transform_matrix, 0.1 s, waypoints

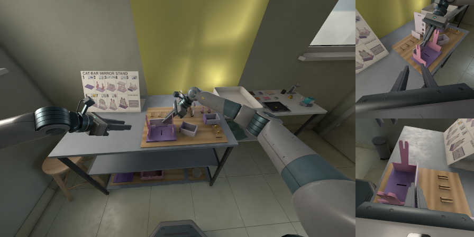R 689 51 72, -1 69 -72, 100 2 0, 4. L 563 234 171, 58 -45 -68, -61 -79 1, 40. Base. Head -3 42. Camera 139 -3 590, 74 -4 -67, -5 -100 0
right matrix: -0.013 1.000 -0.014 0.689 0.722 0.019 0.692 0.051 0.692 -0.001 -0.722 0.072; gripper: 0.004
left matrix: 0.543 -0.609 0.577 0.563 -0.412 -0.793 -0.449 0.234 0.731 0.006 -0.682 0.171; gripper: 0.040
base: 0.000 0.000 0.000
head: -0.053 0.733

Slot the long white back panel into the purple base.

right matrix: -0.008 1.000 -0.019 0.689 0.721 0.018 0.693 0.052 0.693 -0.008 -0.721 0.065; gripper: 0.000
left matrix: 0.551 -0.598 0.582 0.563 -0.403 -0.801 -0.442 0.235 0.731 0.009 -0.683 0.171
head: -0.051 0.734
